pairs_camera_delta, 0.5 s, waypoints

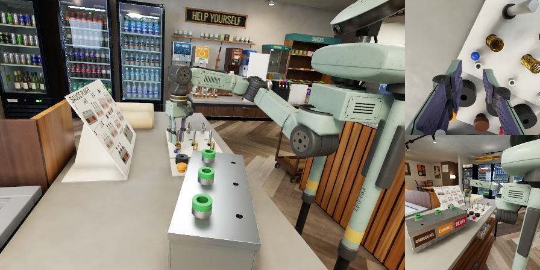R -101 12 885, -8 94 33, 78 -15 61, 28. Base. Camera 397, 8 -94 -34

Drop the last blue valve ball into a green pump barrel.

position x=-4 y=+1 z=+15 rotation rx=+0.2 ry=+0.2 rz=+0.3 | base forward=+0 left=+0 turn_left=+0.0
